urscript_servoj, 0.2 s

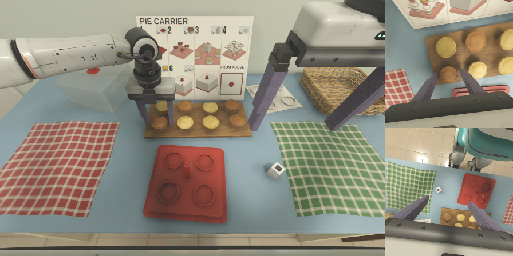R joints 125 48 -93 121 -58 98 -106, 328 -178 1080, 0 0 -100, 0 100 0, 128. L joints 91 25 -98 83 -88 83 -122, 514 114 863, 0 0 -100, -1 -100 0, 74. Torso joints 334. Base. Head 0 52. Camera 145 0 1296, 62 0 -79, 0 -100 0
servoj([2.1830, 0.8395, -1.6150, 2.1071, -1.0060, 1.7097, -1.8418]) # right
rq_move(0) # right
servoj([1.5889, 0.4379, -1.7149, 1.4509, -1.5364, 1.4411, -2.1379]) # left
rq_move(108) # left
set_torso([0.334])
set_base([0.000, 0.000, 0.0000])
set_head([-0.0010, 0.9081])

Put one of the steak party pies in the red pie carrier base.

servoj([1.5770, 0.4377, -1.7200, 1.4504, -1.5469, 1.4282, -2.1368]) # left
set_base([0.000, 0.000, -0.0001])
set_head([-0.0033, 0.9082])
